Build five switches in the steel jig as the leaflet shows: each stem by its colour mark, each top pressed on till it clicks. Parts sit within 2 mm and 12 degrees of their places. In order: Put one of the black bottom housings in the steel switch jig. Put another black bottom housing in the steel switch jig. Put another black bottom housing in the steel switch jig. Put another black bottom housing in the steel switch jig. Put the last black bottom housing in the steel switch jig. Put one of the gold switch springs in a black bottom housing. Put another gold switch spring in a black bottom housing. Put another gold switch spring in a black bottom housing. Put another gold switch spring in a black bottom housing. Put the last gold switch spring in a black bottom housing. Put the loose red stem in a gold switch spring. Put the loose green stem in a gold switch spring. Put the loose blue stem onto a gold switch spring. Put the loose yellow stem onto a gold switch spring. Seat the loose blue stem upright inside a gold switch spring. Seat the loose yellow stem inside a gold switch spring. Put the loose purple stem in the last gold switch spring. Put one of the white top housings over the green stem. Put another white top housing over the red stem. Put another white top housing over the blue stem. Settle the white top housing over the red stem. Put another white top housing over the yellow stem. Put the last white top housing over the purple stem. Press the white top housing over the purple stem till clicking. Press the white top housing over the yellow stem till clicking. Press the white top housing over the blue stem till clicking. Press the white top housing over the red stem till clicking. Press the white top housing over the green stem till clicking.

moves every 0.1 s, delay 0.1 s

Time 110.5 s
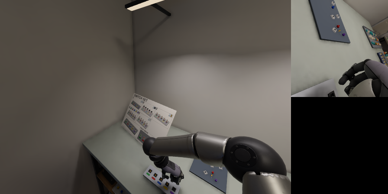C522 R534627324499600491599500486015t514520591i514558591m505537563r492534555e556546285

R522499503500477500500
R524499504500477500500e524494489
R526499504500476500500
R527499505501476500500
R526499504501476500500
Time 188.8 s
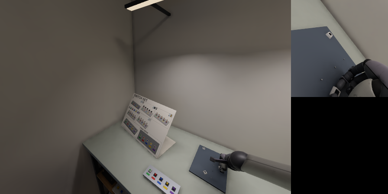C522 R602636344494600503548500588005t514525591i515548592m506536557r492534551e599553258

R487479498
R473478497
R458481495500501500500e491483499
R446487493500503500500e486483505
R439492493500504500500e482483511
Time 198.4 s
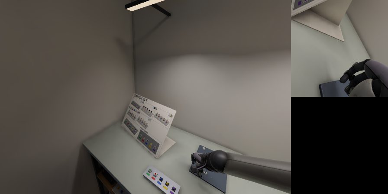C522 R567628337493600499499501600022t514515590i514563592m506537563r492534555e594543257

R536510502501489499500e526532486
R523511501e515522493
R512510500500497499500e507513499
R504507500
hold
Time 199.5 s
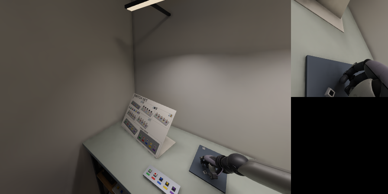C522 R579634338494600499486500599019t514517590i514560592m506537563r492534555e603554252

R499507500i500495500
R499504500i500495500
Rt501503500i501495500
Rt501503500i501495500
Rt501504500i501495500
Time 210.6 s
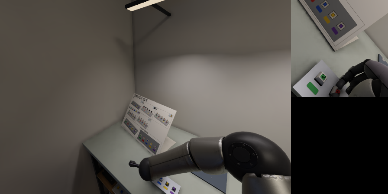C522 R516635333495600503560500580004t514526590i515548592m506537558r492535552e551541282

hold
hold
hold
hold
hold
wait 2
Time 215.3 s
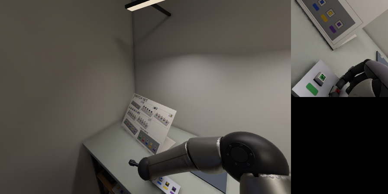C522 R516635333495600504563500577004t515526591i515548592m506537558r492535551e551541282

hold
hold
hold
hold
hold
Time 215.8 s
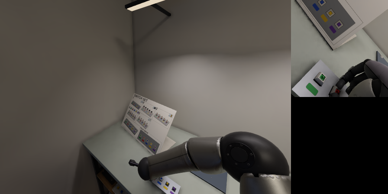C522 R516635333495600504563500577004t515526591i515548592m506537558r492535551e551541282

hold
hold
hold
hold
hold
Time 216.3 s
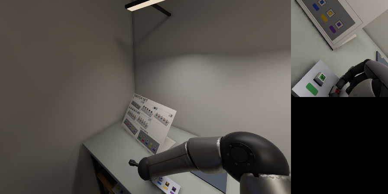C522 R516635333495600504563500577004t515526591i515548592m506537558r492535551e551541282

Rt500501499
R499499500500500499500t500501500i500499500
R499499500499500499500t500499500i500501500
R499498500t500497500i500503500
R500495499t500496500i500504500e504500499
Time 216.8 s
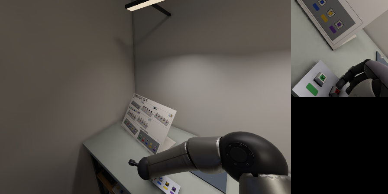C522 R516635333496600503563500577005t515526591i515548592m506537558r492535551e550541282

R502490500501500501500t500493501i499510500m500500501r500500501e508497496
R508484503t499490500i498513500m500500503r500499503e513494493
R517481508t499493499i498511499m500500504r500499504e518493491
R531484515500499500500e525495491
R543488522500498500500r500500502e531499491
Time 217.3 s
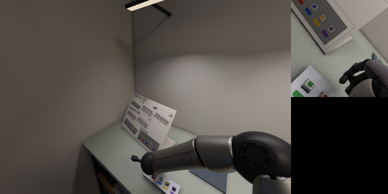C522 R520629335495600504563500577022t514515591i514562592m506537561r492534554e554539280

R552493526500497500500e535503492
R555496528501495500500m500500501e535507493
R556498528501495500500e534510493
R556499528500495499500e532512494
R556500528500495499500
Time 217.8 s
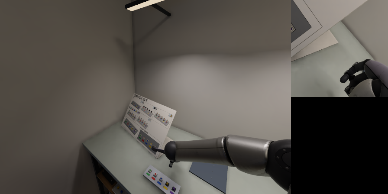C522 R542627347494600503559501581023t514515590i513563591m506537562r492534555e569541277

R556500528500495500500
R556499528501495500500
R556499528501495500500
R557499528501494499500e521523500
R556499528500495499500e519527502
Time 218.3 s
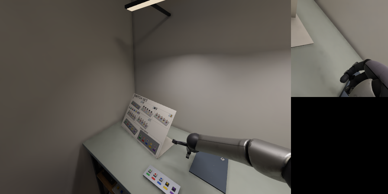C522 R567627360494600503552501585023t514515590i513563591m506537562r492534555e580548275

R556500528500495500500
R555502528501495500500
R550506525
R543509521501498499500
R529511514
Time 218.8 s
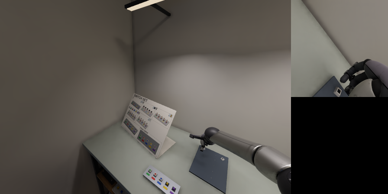C522 R590629372494600502546501589023t514515590i513563591m506537562r492534555e586561278

R516511508
R506507503
hold
hold
hold
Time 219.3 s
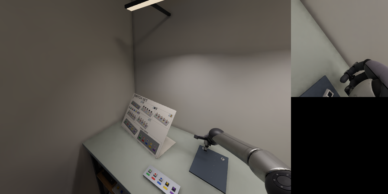C522 R597633376494600503546500589023t514515590i513563591m506537562r492534555e585568281

hold
hold
R498498499
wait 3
R498503499t500503500i500496500
R498507498t500504500i500495500
R498510498
R499509498t500503500i500495500
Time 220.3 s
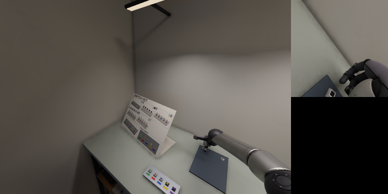C522 R596634375494600503546500589018t514518590i514560591m506537562r492534555e585568281

R499507499t500503500i500495500
R499504499i501495500
Rt501503500i501495500
Rt501503500i501495500
Rt500503500i500495500
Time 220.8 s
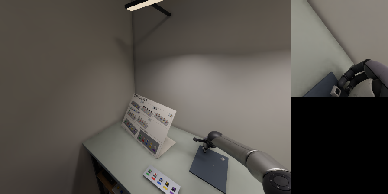C522 R596637375494600503546500589011t514522590i515553591m506537562r492534555e585569281

Rt500503500i500495500
Rt500503500i500495500
Rt500504500i500495500
Rt500500499i500499500
Rt501502499i501497498m500500498r500500499
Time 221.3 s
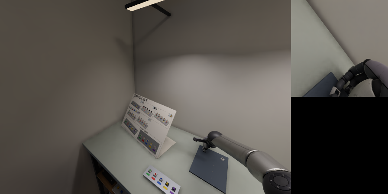C522 R596637375494600503546500589005t514525591i515548593m506537562r492534555e585569282

Rm500500497r500500497
R499498499t501504499i501496498
R499494499m500500497
R499488500t500504498m500500497r500500498
R494482496
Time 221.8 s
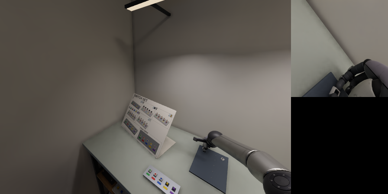C522 R596636375494600503546500589005t515525591i516548592m506537559r492534552e585569281

R486477490e506480489
R473477480500501500500m500500498r500501499e507470484
R460481470500502500500e505464481
R450488462500504500500e500461481
R446494458500505500500
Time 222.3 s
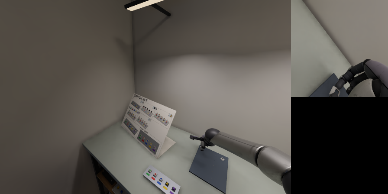C522 R586628368495600503547500588005t515525591i516548592m506537556r492535550e587559277

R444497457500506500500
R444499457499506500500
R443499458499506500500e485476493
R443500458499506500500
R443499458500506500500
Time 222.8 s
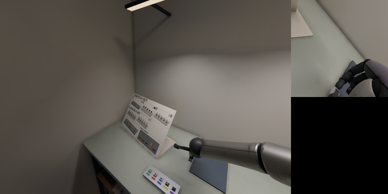C522 R563627350495600504555500584005t515525591i516548592m506537555r492535550e583544271

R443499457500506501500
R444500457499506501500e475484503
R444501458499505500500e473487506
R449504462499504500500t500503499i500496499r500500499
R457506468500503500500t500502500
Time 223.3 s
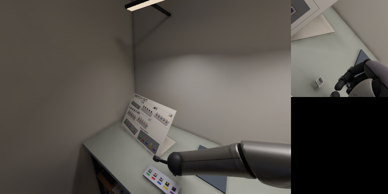C522 R539627332495600504562500579000t515528589i516544590m506537555r492535550e572537271

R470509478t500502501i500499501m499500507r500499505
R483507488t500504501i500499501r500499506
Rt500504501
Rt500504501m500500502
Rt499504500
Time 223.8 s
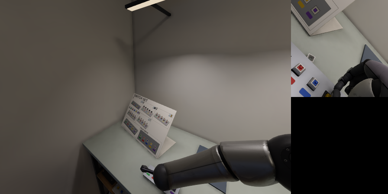C522 R529630324495600504563500578000t515532590i516543592m505537562r492534555e564536274

Rt500502500
R499497500t500499500i500502500
R499495499t500493501i499508500
R499491499t499488500i498514499
R500488499t499488500i498513499
R500489500500499500500
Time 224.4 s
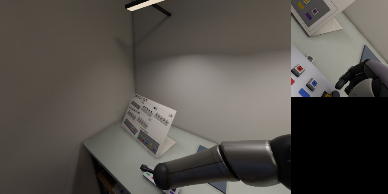C522 R529629324495600504563500578003t514528592i515550592m505536562r492534556e564535273

R499493500500497500500t500496499
R499497501500493501500
R499499502500488502500
R499500503500484503500
R498500503500480503500
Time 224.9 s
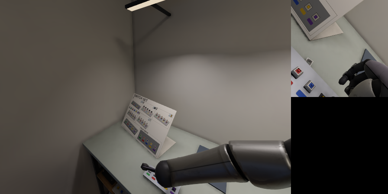C522 R529626324494600503557501582015t514520590i514559591m505536562r492534556e567534271

R497499504500478503500
R497499505499477504500
R497499507499477504500e523510494
R497500508500477504500
R496500509500477504500
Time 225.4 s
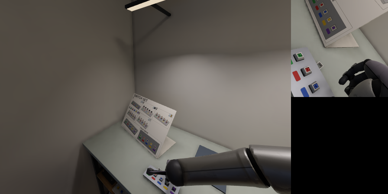C522 R528626326488599499528504596015t514520590i514559591m505536562r492534556e576536268

R495500509500477504500
R494500510500477504500
R494500511500477504500
R494501512499477504500
R494501513500477504500
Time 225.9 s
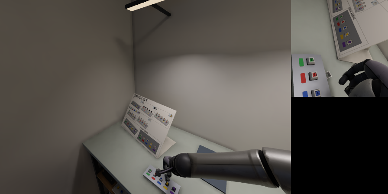C522 R526626330483598494494505600015t514520590i514559591m505536562r492534556e581540268

R493501513500477504500
R493502513500477504500
R494503513500477504500
R495503512500477504500
R495503510500476504500
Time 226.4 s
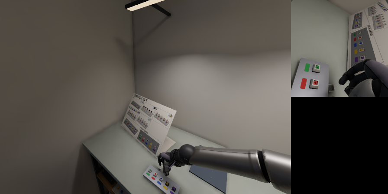C522 R523627336480597486460505592015t514520590i514559591m505536562r492534556e587551272

R495504509500476504500
R495505508500476504500
R495505507500477504500
R496505505500479503500
R497505504500481503500
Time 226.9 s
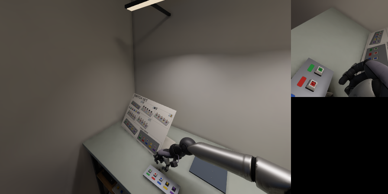C522 R521629340481596478431503572015t514520590i514559591m505536562r492534556e590567277

R497505503500485502500
R497505502500490502500
R498504501
R499503500
R499501499501499500500
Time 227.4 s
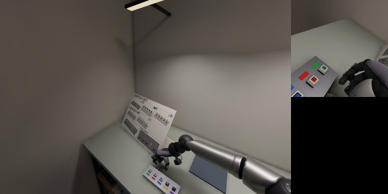C522 R521632341482595474418500557015t514520590i514559591m505536562r492534556e588574280

R499501499
hold
hold
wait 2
R498502499t500501500i500499500
R498504499
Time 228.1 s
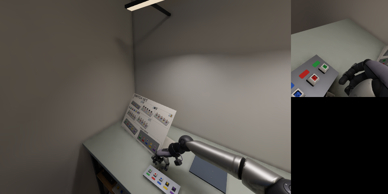C522 R521632341482595475417500556015t514520590i514559591m505536562r492534556e588574280

R498508499
R499509499
R499510499
R499510500
R499509500
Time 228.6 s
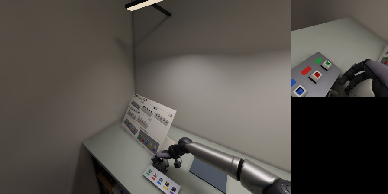C522 R521636341482595475417500556014t514521590i514558591m505536562r492534556e587576281

R499506499
R499503499
hold
hold
hold
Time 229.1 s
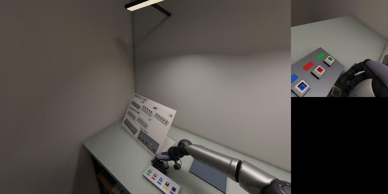C522 R521639341482595475417500556014t514521590i514558591m505536562r492534556e587577281

Rt500504500i500496500
Rt501504500
Ri501495500
Rt500503500i500495500
Rt500502500i501495500
Rt500502500i501495500
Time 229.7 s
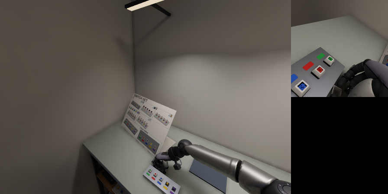C522 R521639341482595475417500556007t515525590i515552592m505536562r492534556e587577281

Rt500502500i501495500
Rt500500499i500499499r500500499
Rm500500498r500500498
hold
Rt500502500i500498500m500500498r500500498
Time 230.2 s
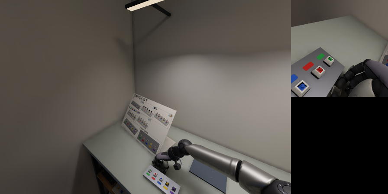C522 R521638341482595475417500556005t514525590i515550591m505536561r492534554e587577281

Rm500500498
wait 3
R499498500r500501499
R499495500
R499487500e501496499
R499477500t500503499i500498499e502494498
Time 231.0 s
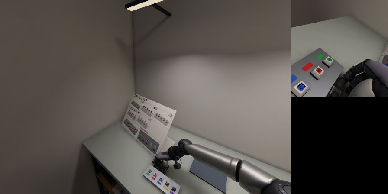C522 R521638341482595475417500556004t514526591i515549592m505536559r492535552e587577281

R499464499
R499457499
R500466499500501499500
R501481499500503497500
R502494499500506494500
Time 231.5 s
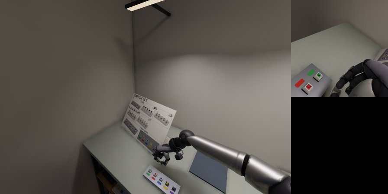C522 R521624342483595475418500557004t514526591i515549592m505536559r492535552e588571280

R504498499501509491500
R506499499502512488500
R508499498503514486500
R510499498503516484500
R512499499503517484500
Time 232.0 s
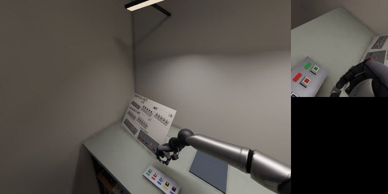C522 R524623341494598479429511569004t514526591i515549592m505536559r492535552e588563278

R515499499503517483500e490473495
R517499499502517483500
R519499499502517483500
R521499499503518484500
R522499499503518484500
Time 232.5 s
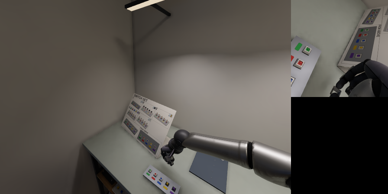C522 R532623341514597482453523585004t514526591i515549592m505536559r492535552e583552275

R522499499503517483500
R522499499503517483500
R522500499503517483500
R522500499503517483500e480489503
R523500500502517483500
